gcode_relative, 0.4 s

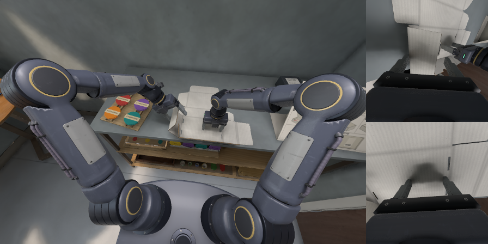R 458 -100 15, 1 0 -100, -1 -100 0, 82. L 462 94 95, -1 -57 -82, -1 -82 57, 93. Base. Head 7 54. Camera 43 10 636, 58 7 -81, 12 -99 0

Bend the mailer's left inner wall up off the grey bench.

T1 G91 G1 X0.0 Y-0.5 Z-0.1 A0.0 B0.0 C0.0 S82.3
T2 G91 G1 X31.1 Y32.5 Z-35.4 A18.0 B-0.4 C0.3 S71.9
